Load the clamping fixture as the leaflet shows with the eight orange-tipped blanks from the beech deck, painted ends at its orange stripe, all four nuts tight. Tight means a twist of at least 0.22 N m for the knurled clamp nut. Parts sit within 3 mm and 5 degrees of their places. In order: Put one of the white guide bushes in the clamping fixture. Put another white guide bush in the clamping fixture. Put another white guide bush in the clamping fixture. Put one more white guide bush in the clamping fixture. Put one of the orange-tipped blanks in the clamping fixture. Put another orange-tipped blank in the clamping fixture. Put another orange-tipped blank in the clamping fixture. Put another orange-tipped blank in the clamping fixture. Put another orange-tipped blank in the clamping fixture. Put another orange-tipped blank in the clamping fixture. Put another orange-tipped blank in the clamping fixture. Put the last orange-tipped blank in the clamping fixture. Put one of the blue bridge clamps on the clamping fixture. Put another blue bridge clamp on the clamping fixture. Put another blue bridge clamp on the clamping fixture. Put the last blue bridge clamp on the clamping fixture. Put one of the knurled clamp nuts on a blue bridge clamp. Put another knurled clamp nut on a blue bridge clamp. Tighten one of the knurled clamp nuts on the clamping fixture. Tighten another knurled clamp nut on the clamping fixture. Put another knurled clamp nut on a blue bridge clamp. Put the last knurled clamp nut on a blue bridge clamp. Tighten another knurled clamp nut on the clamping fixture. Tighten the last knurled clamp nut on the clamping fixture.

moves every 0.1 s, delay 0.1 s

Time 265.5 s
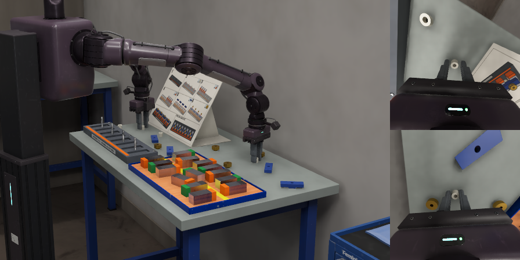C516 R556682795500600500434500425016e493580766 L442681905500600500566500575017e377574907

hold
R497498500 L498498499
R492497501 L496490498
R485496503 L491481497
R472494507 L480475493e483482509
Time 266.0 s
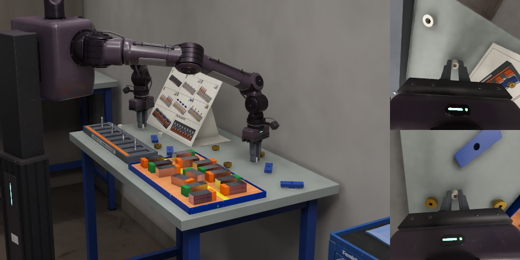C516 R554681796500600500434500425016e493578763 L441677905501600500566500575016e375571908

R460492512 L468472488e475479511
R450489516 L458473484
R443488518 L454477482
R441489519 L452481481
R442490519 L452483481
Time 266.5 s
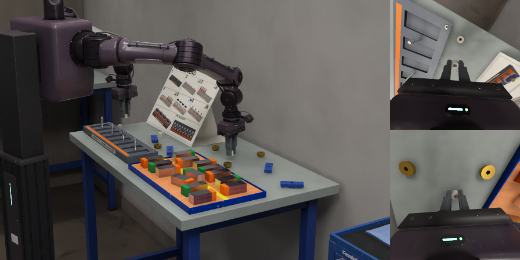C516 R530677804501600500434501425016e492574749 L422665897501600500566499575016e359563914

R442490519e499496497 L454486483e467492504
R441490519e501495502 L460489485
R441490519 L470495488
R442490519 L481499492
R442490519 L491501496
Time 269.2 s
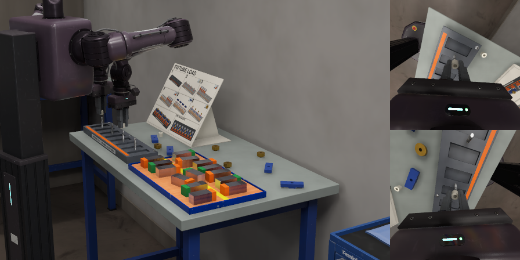C516 R429660837500600500434500425016e484563799 L400660889501600500566500575016e339560916

hold
R500500498 L500500497
R501500496 L501502496
R500501496 L501502497
R500503498 L501503498
R500504499 L500504498
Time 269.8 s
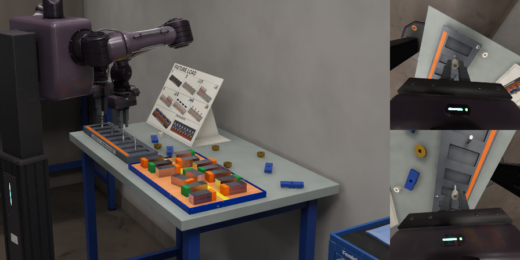C516 R429661837500600500434500425016e484564799 L401661888501600500566500575016e340560916

R500506499 L499506499500500501500
R499509499 L499509499
R499512499 L500511499
R500516499 L500515499
R500518499 L499519498
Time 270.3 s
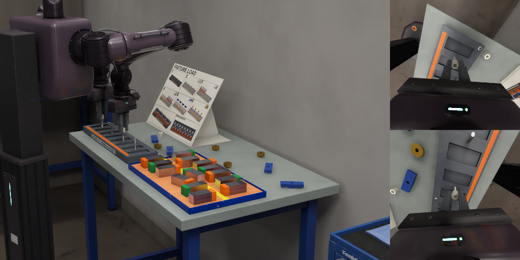C516 R429665837500600500434500425016e484566800 L401665888500600500566501575016e342562917

R499517498 L500518498
R499515499 L500514499
R500510499 L499509499
R500506498 L499505499
L500502499
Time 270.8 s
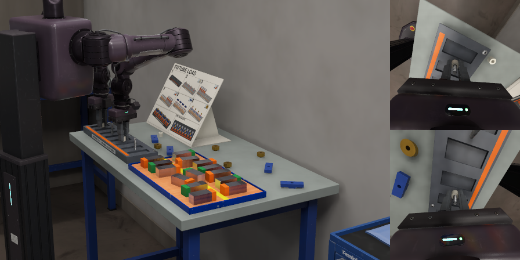C516 R429674837500600500434500425016e484572801 L401674888500600500566501575016e344567917

hold
hold
R500499499500500500513 L500500499501500500513
hold
hold
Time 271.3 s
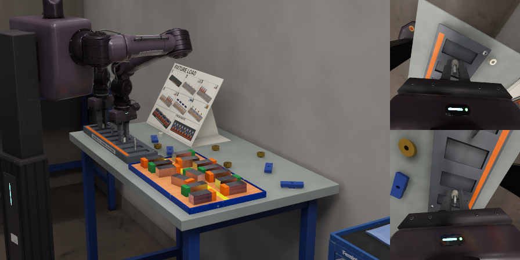C516 R429674837500600500434500425020e484572801 L401674888500600500566500575023e345567917

hold
R500497499 L500497499
R500487498 L500487498
R502475496e504481492 L499476498499500499500e493486499
R507468491 L499468499
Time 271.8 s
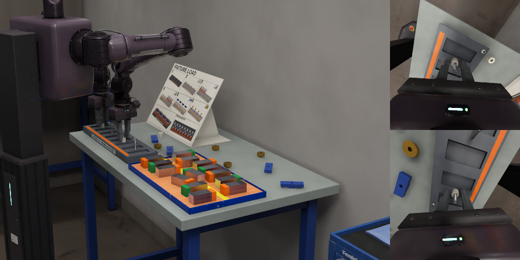C516 R430669836500600500434500425029e484568799 L401669888500600500566500575029e343564917

R511467487 L499466499
R510476489 L500475499
R506488493 L500487499
R503496497 L501495500
L500498500
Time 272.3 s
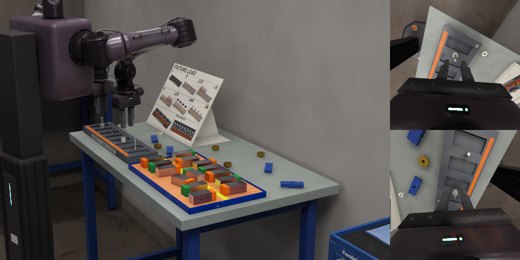C516 R434659832500600500434500425029e487562792 L401658888501600499566500575029e339559916

hold
hold
hold
hold
L500500498
hold
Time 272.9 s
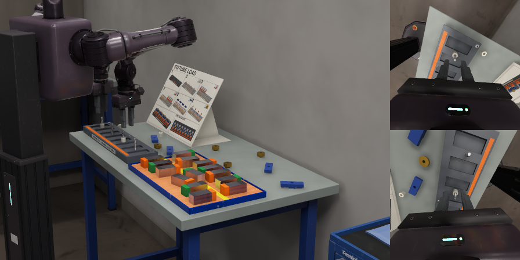C516 R434658832500600500434500425029e487562792 L401658888501600499566500575029e339559916

L500499498
hold
hold
hold
B499503498
B497511491
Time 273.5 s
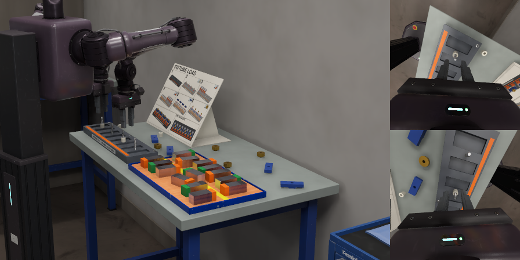C516 R434658832500600500434500425029e487562792 L401658887500600499566500575029e339559917

B495523482
R496499500500500500500 B492535473
R495499502 B490544465
B488551460
B488555457
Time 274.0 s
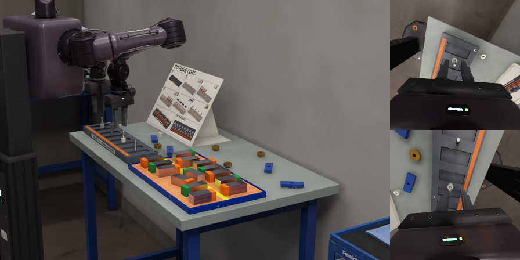C516 R422659835500600500427500431029e469562789 L395658893500600499573500568029e336559930

B488555457
B489553458
B489548461
B491541468
B493531476
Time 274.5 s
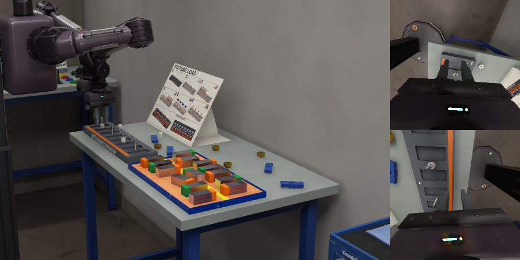C516 R404659843500600500417500444029e444562789 L386658904500600499583500556029e334559948

B495520484
hold
hold
hold
hold
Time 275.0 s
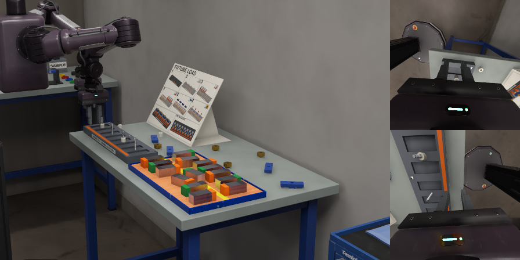C516 R400659844500600500415500447029e440562789 L385658907500600499585500553029e335559952

hold
hold
hold
hold
hold
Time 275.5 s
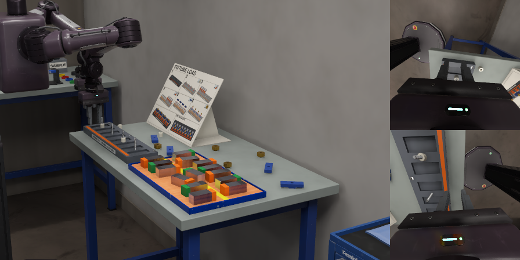C516 R400658845500600500415500447029e440562790 L384658907500600499585500553029e334559952

R505501501 L510504499500509500500
R512503506 L521510500500519500500
R525506513 L530514501500532500500
R537509519500501500500 L535516501500543499500e531500486
R547511524 L536517501500549499500e532497483
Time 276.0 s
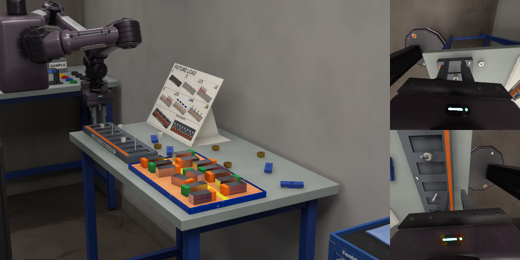C516 R408661849500600500415500447029e440563790 L395663907500600499598501518029e345560948

R552512527500501500500 L535516502501550499500
R553512528500502500500e498504518 L535515502501546499500
R553512528501502499500 L534515501500540499500
R554511529501502499500 L525512500500526499500
R554512528 L515508500500512499500
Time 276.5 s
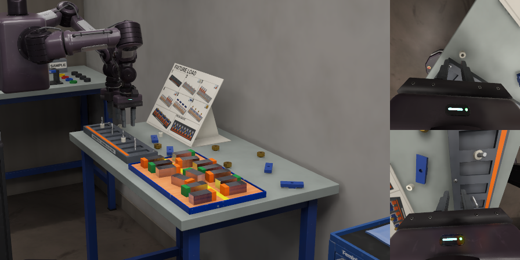C516 R437668864500600500414499450029e439566800 L414673909500600499580500439029e361561937

R550511527 L507503500500504499500
R546510526501501499500
R535508519
R522505512
R510502506
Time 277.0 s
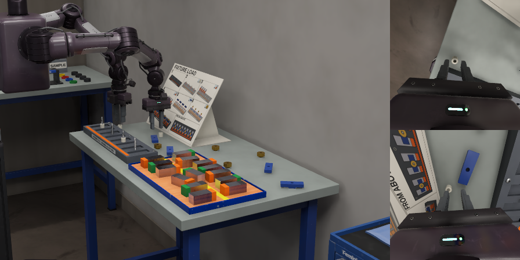C516 R462674878499600500413499451029e433573816 L417674909500600499576499434029e362562936

R502500501
hold
hold
R499499499
hold
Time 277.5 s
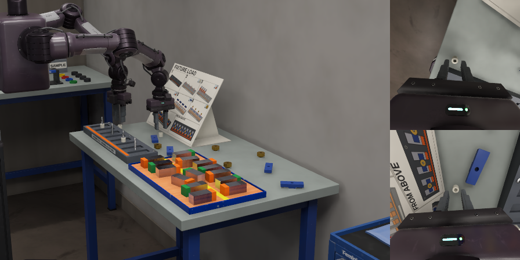C516 R464674879500600500413500451029e433574817 L417674909500600499576499435029e362562936

L499499500
hold
L499499500
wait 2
R498504497 L499504498
R498509496 L498510497
R498513497e497507508 L498514498
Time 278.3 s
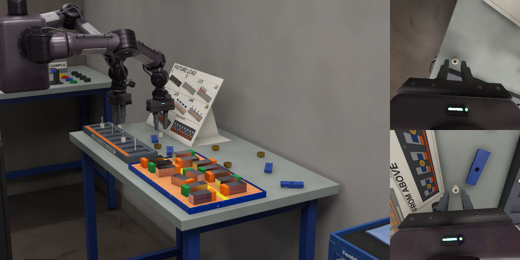C516 R464676878500600500413500451029e433575817 L417676908500600499576499435029e362563936

R498514498 L499514500
R498510499 L499511500
R499506498 L499506499
hold
R499500498
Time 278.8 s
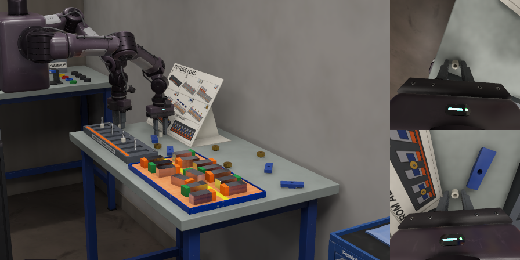C516 R463681878500600500413500451029e432577818 L417682908500600499576499435029e363566936

hold
hold
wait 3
R498498498
hold
hold
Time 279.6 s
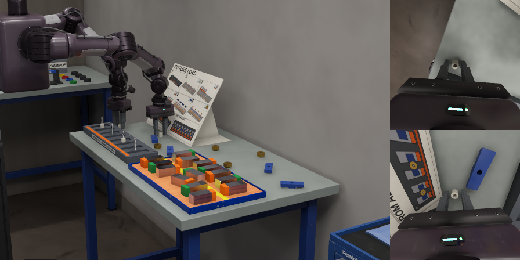C516 R463681878500600500413500451029e432577818 L417681908500600499576499435029e363566936

hold
R498499499500500500471 L499500499500500500471
hold
hold
hold
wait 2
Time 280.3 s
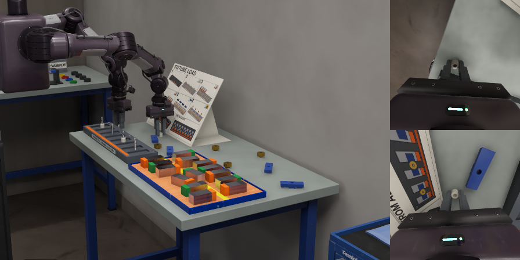C516 R463681878500600500413500451016e432577818 L417682908500600499576499435017e363566936

R499494498 L500493500
R499483498 L499483500
R497471493 L499471494
R494462484 L498462484500499500500e499477496
R490463469 L497462470500493500500e504482492
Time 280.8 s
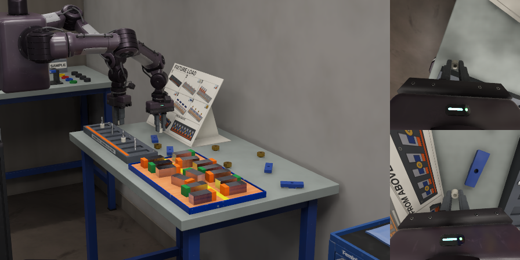C516 R463672876500600500413500451016e436569811 L417673907501600499576499435017e361559936

R486472455 L496470455500484501500e510492488
R483483446 L497481445500476501500e518501482
R482491443 L497490442500472501500
R482496442 L497494443500473501500
R482498442e497496447 L497496447500476500500
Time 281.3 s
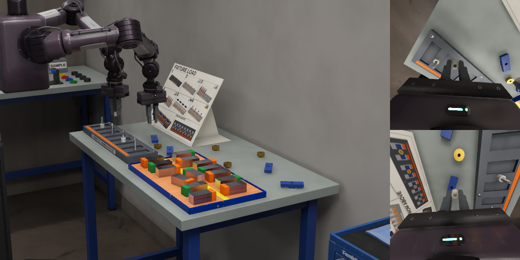C516 R455661850501600501413501451016e440561780 L416661880500600499595500468017e370559927

R481497443e492495448 L497497457500482500500
R480497443 L496498469499490500500
R481497447 L497498482499496500500
R484497455
R488498466 L499500500
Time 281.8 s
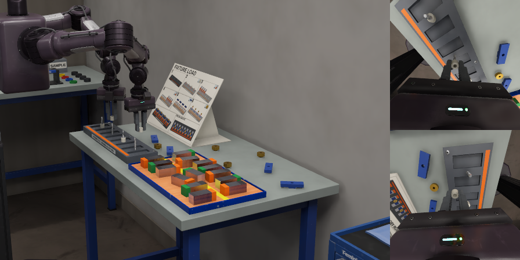C516 R445660820500600501413501451016e433561750 L415659862500600499600500490017e376562919

R492499479
R496499490
L499499501
hold
hold
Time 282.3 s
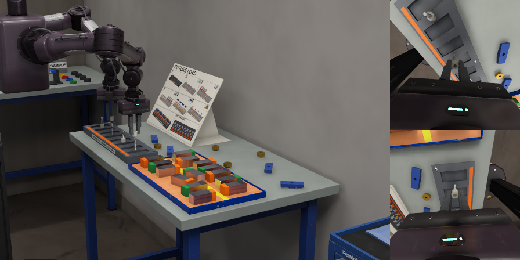C516 R443660811500600500413500451016e429562744 L415660862500600499600500490017e376562919

hold
hold
hold
R499499501
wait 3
R498501501
R497504502
R497505501
R499506501
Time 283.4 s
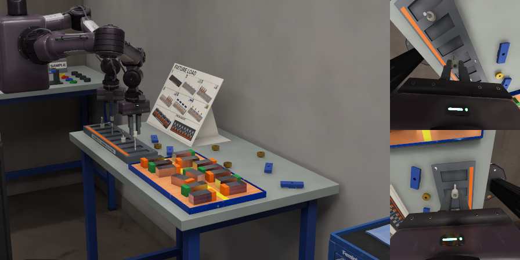C516 R442661812500600500413500451016e430563745 L415659862500600499600500490017e376562919

R499508500
R498511500
R498515500
R499518501
R499517500
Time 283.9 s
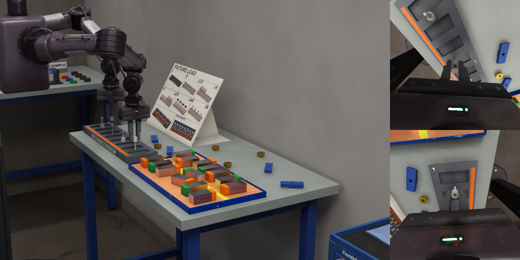C516 R442668812500600500413500451016e431566747 L415659862500600499600500490017e376562919

R498514500e503510504
R499510500
R499506500
hold
hold
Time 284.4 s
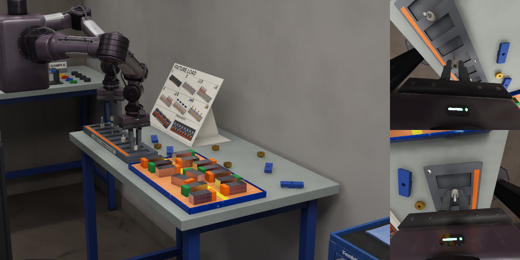C516 R443674812500600500413500451016e432569748 L415660862500600499600500490017e376562919

R499499501499500500540
R499499500499500500540
R498499500500500500540
R498499500500500500540
R499499501500500499540
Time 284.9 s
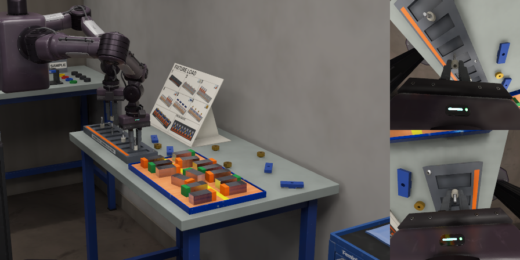C516 R442674812500600500413500451017e432569748 L415660862500600499600500490017e376562919

R499499501500500499540
R498499500500500500540
R498499500500500500535
hold
hold
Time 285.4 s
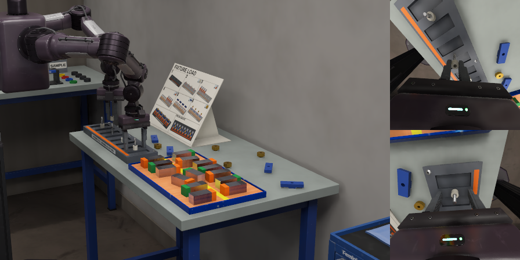C516 R442674812500600500413500451077e432569748 L415660862500600499600500490017e376562919

hold
hold
R500499500 L498500500
R502498495 L498503501501500499500
R505497488 L498505501
R511495475 L498506501
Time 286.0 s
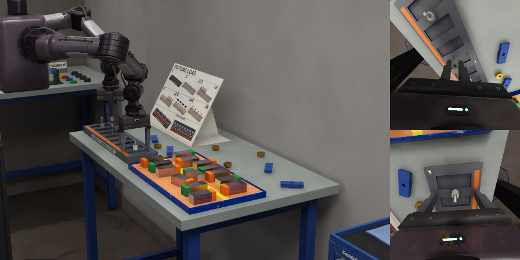C516 R443674810500600500413500451091e431569746 L415661863500600500600500490017e376562919

R518493463e481506470 L498507500
R523491452 L498509500
R525490447 L499511500
R525491450500501500500 L499519500
R522493458 L499528500500500500500
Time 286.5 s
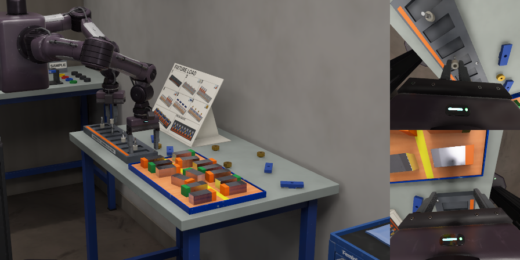C516 R455669787500600500413500451091e418571729 L415663863501600500600499491017e377565918

R516495471 L499528501
R509496484 L499520502
R502497494 L499511502
L499506502
hold
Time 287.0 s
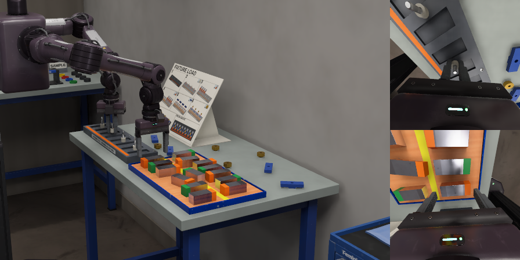C516 R461668775500600500412500452091e414572725 L415674862501600500600499490017e378571917

R499499500 L499501502
hold
hold
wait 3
R499499502
hold
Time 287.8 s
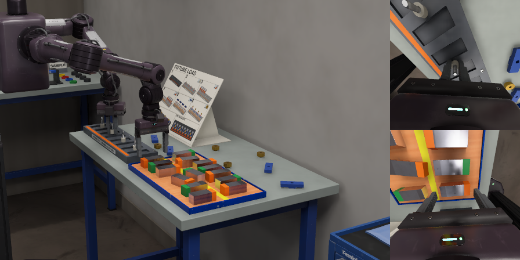C516 R461668775500600500412500452091e414572725 L415675862501600500600499490017e378571917

hold
R498499500
hold
L499497502
L499493502
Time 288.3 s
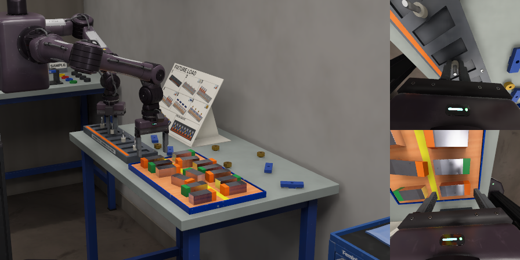C516 R461668775500600500412500452091e414572725 L415674862501600500600499490017e378571917

L499487502e500490499
L499481502
L499477502
L499475502
L499477502
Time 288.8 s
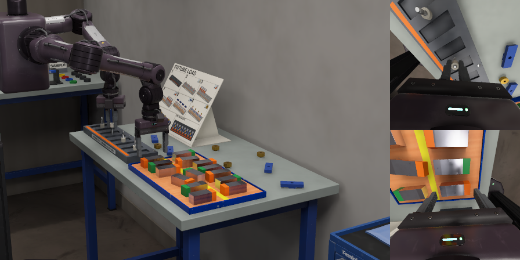C516 R461668775500600500412500452091e414572725 L415665862501600500600499490017e377565919

L498481501
L498488500
hold
hold
hold
L508500507
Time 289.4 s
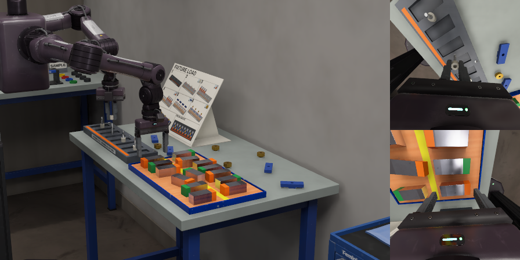C516 R461668775500600500412500452091e414572725 L415660863501600500600499490017e376562919

L519499514499500500500
L532499521
L540501527500500500500e506499489
L541509528
L538519526501500499500
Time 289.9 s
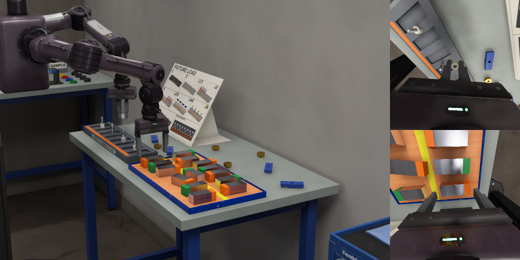C516 R461668775500600500412500452091e414572725 L430660873500600500600500490017e378562916

L527533520503500499500
L516540513505500499500
L506536506505500499500
L501525502504500498500
L499515501503500499500
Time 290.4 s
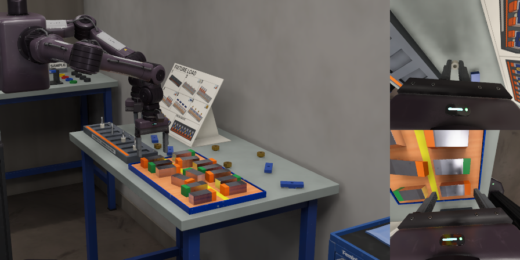C516 R461668775500600500412500452091e414572725 L442678881500600506600500490017e382574906

L498508501
L497504500
L498502500
hold
hold
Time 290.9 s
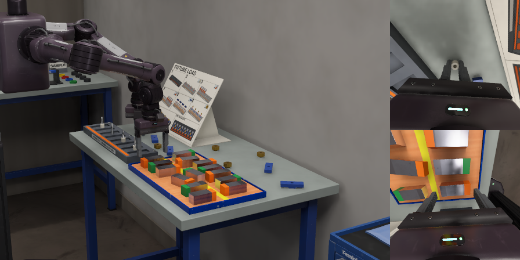C516 R461668775500600500412500452091e414572725 L442682881501600508600500490017e383576905

hold
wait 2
L498499502
hold
hold
L498499500
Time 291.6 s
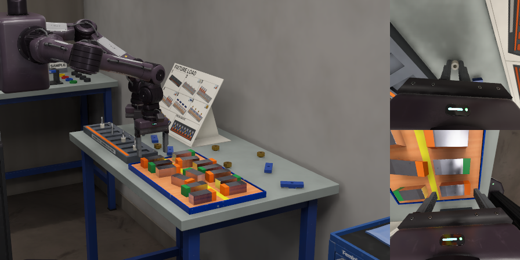C516 R461668775500600500412500452091e414572725 L442682881501600507600500490017e383576905

hold
L498499500500500499512
hold
L498499500500500500500
hold
hold
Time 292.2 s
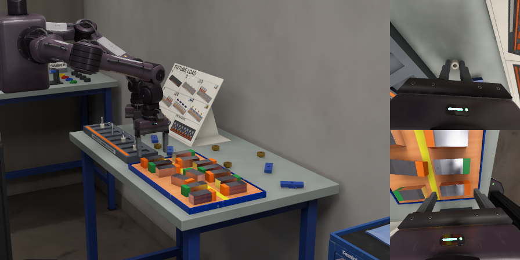C516 R461668775500600500412500452091e414572725 L442682881501600508600500490029e383576906

hold
L499498501500499500500
L498495501499492500500
L498491500498484500500
L498489500496475500500
L498488501495468499500e496502510
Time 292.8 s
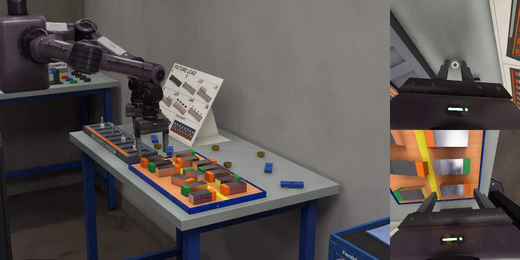C516 R461668775500600500412500452091e414572725 L442679881500600505600500508029e382576908

L498488501496470499500e495500509
L498489501497476499500e497500507
L499492501498486500500
L499496500499495500500
hold
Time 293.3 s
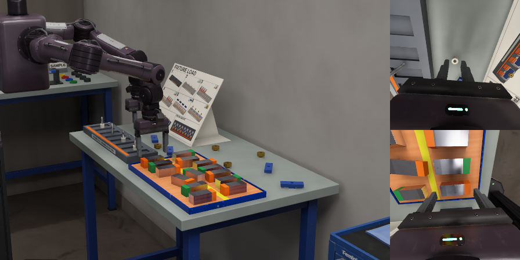C516 R461668775500600500412500452091e414572725 L442674881500600499588500548029e380576912

hold
L498499501
hold
L498500501
R499503499 L498504500
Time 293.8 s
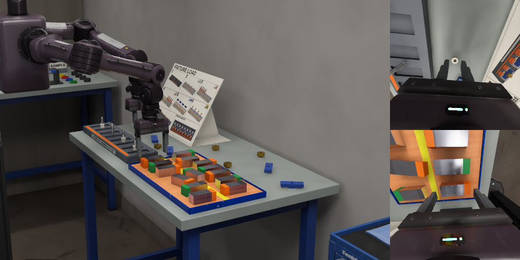C516 R461668775500600500412500452091e414572725 L442674881500600499587500549029e380576912

R499509499 L498509500
R498513499 L499512500
R498513500 L499513501
R499510500 L498510501
R499505500 L498506500
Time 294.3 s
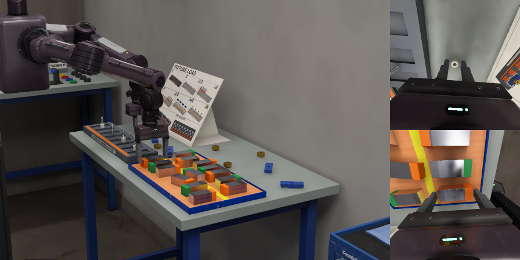C516 R461674775500600500412500452091e415573726 L442681881500600499587500549029e380579911

R498501501 L498502500
hold
hold
R499499500
L499499500500500500471
hold
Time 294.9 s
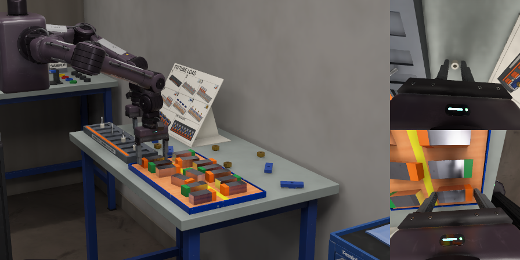C516 R461675775500600500412500452091e415573726 L442681881500600499587500549029e380580911

hold
hold
hold
hold
L498498501
L496490499
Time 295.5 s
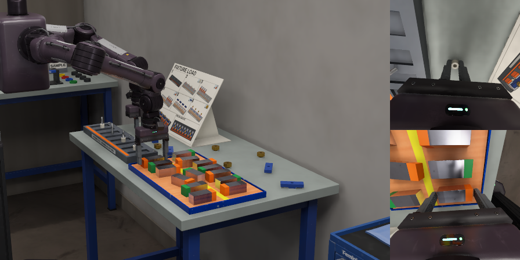C516 R461675775500600500412500452091e415573726 L442681881500600499587500548017e380580911

L492479496
L483471490
L473467484e494480514
L464467478e494472511
L460471474e495469506
